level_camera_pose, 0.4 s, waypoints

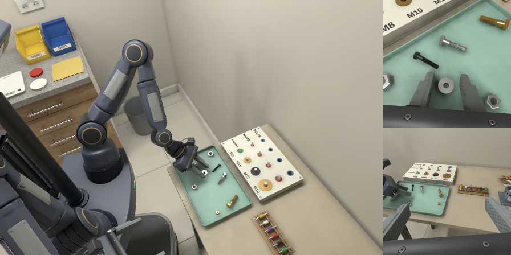R -199 760 293, 76 34 56, 61 -6 -79, 110. L -61 993 645, 65 72 -23, -33 0 -94, 37. Base. Camera 1023, -8 75 66, 99 11 0
R450690323576534556561494421110 L485748411565572477467500406037 B500500500

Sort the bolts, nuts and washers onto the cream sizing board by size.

L485750411565572477467500406000
